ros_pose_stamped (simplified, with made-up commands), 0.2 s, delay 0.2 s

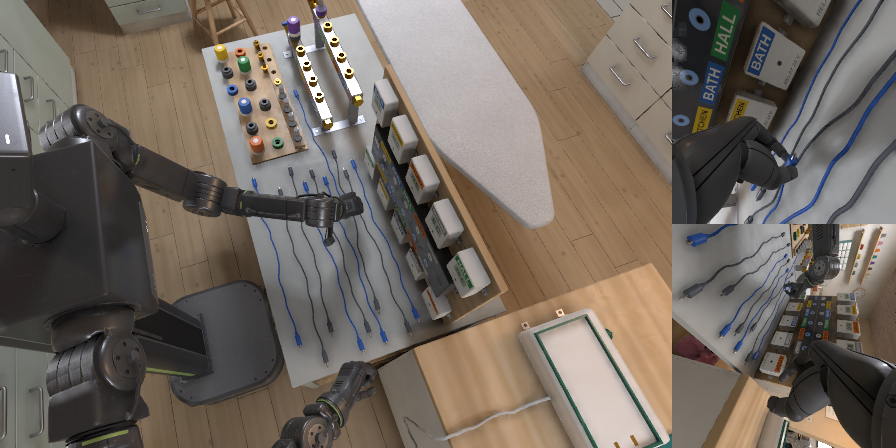R 462 -347 174, 70 -25 -67, 34 94 0, 12, tips 13 22 104, 13 57 105, 6 37 63, -8 34 55, -18 33 50. L 570 98 34, 0 37 -93, -100 2 0, 1, tips 13 -30 104, 13 -50 106, 6 -38 52, -9 -36 47, -18 -35 43. Base. Camera 381 -347 1046, 13 38 -92, 95 -31 0
right_pose: {position: {x: 0.4619, y: -0.3466, z: 0.1743}, orientation: {x: 0.157, y: 0.901, z: -0.069, w: 0.399}}
right_gripper: {position: 0.0120}
right_thumb: {thumb_x: 0.0127, thumb_y: 0.0220, thumb_z: 0.1042}
right_index: {index_x: 0.0130, index_y: 0.0566, index_z: 0.1049}
right_middle: {middle_x: 0.0056, middle_y: 0.0366, middle_z: 0.0625}
right_ring: {ring_x: -0.0082, ring_y: 0.0336, ring_z: 0.0552}
right_little: {little_x: -0.0183, little_y: 0.0328, little_z: 0.0500}
left_pose: {position: {x: 0.5703, y: 0.0981, z: 0.0343}, orientation: {x: -0.687, y: 0.701, z: 0.134, w: 0.134}}
left_gripper: {position: 0.0014}
left_thumb: {thumb_x: 0.0128, thumb_y: -0.0300, thumb_z: 0.1044}
left_index: {index_x: 0.0130, index_y: -0.0497, index_z: 0.1057}
left_middle: {middle_x: 0.0055, middle_y: -0.0383, middle_z: 0.0524}
left_ring: {ring_x: -0.0087, ring_y: -0.0358, ring_z: 0.0470}
left_little: {little_x: -0.0184, little_y: -0.0353, little_z: 0.0427}
base: {forward: 0.0000, left: 0.0000, turn_left: 0.000}

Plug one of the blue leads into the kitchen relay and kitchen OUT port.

right_pose: {position: {x: 0.4619, y: -0.3468, z: 0.1741}, orientation: {x: 0.157, y: 0.901, z: -0.069, w: 0.399}}
right_gripper: {position: 0.0121}
right_thumb: {thumb_x: 0.0128, thumb_y: 0.0219, thumb_z: 0.1042}
right_index: {index_x: 0.0130, index_y: 0.0568, index_z: 0.1049}
right_ring: {ring_x: -0.0083, ring_y: 0.0336, ring_z: 0.0552}
right_little: {little_x: -0.0182, little_y: 0.0328, little_z: 0.0498}
left_pose: {position: {x: 0.5815, y: -0.0099, z: 0.0344}, orientation: {x: -0.684, y: 0.714, z: 0.104, w: 0.107}}
left_gripper: {position: 0.0000}
left_thumb: {thumb_x: 0.0158, thumb_y: -0.0510, thumb_z: 0.0954}
left_index: {index_x: 0.0169, index_y: -0.0279, index_z: 0.0957}
left_middle: {middle_x: 0.0055, middle_y: -0.0376, middle_z: 0.0531}
left_ring: {ring_x: -0.0085, ring_y: -0.0356, ring_z: 0.0471}
left_little: {little_x: -0.0180, little_y: -0.0350, little_z: 0.0422}
